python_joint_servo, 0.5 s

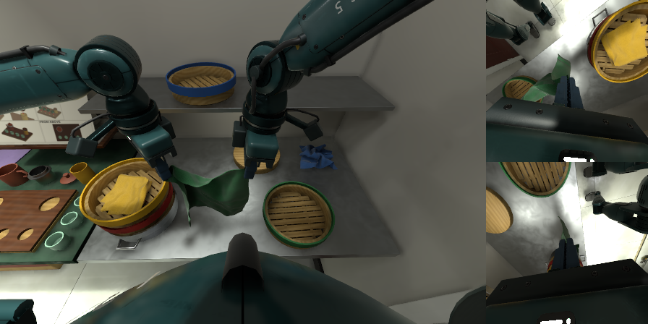R joints 151 0 -142 113 -16 41 134, 362 -14 322, -1 14 -99, -100 -2 0, 2. L joints 101 49 -87 123 102 -95 29, 360 169 322, 0 0 -100, 72 70 0, 3. Torso joints 482. Base. Head 0 46. Camera 110 0 611, 70 0 -72, 0 -100 0
right.servo_j([2.637, 0.006, -2.481, 1.968, -0.284, 0.709, 2.346])
right.gripper.move(0.002)
left.servo_j([1.759, 0.863, -1.522, 2.154, 1.782, -1.660, 0.505])
left.gripper.move(0.003)
torso.move(0.482)
base.move(0.000, 0.000, 0.000)
head.move(-0.001, 0.800)

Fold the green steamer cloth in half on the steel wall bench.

right.servo_j([2.591, 0.077, -2.430, 2.078, -0.374, 0.693, 2.451])
right.gripper.move(0.000)
left.servo_j([1.725, 0.851, -1.538, 2.235, 1.822, -1.695, 0.345])
left.gripper.move(0.004)
head.move(0.002, 0.798)
